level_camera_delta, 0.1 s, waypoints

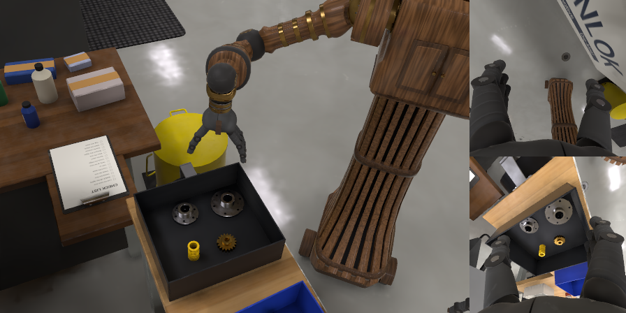R 2 924 881, -2 99 -12, 100 1 -4, 126, tips 0 -75 145, 23 74 147, 0 74 147, -23 74 147. L 636 988 433, 0 100 0, -94 0 35, 126, tips 0 76 145, 23 -74 147, 0 -74 147, -23 -74 147. Camera 1125, 4 73 68, 100 -5 0

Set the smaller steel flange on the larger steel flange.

R512512484499499500500t500500500i500500500m500500500r500500500 L500500500
